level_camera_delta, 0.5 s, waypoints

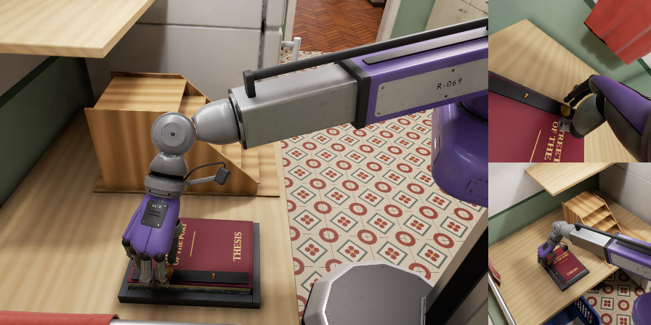R -111 513 353, -1 100 1, -25 1 -97, 31, tips 15 24 122, 24 70 123, 6 70 123, -9 31 79, -18 33 70. Base. Camera 576, 3 62 79, 100 -4 0

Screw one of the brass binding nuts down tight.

R500501499499378499499t500501500i500499500m500499500r500500499l500500500 B500500500
